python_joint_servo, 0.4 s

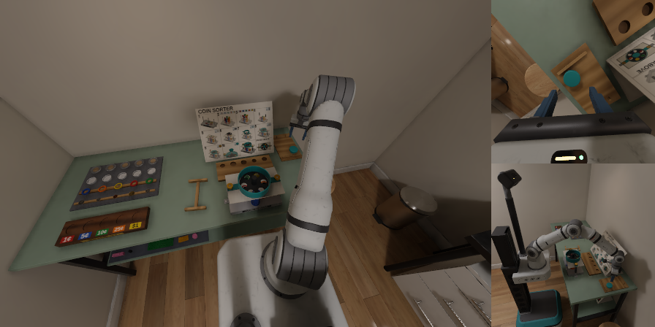R joints 23 48 77 0 56 5, 657 -247 132, -1 1 -100, 47 88 0, 62. Torso joints 522. Base. Camera 0 139 748, 63 -9 -77, -14 -99 0
arm.servo_j([0.393, 0.831, 1.339, 0.006, 0.981, 0.092])
arm.gripper.move(0.062)
torso.move(0.522)
base.move(0.000, 0.000, 0.000)

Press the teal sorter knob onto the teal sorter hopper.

arm.servo_j([0.392, 0.918, 1.353, -0.001, 0.874, 0.013])
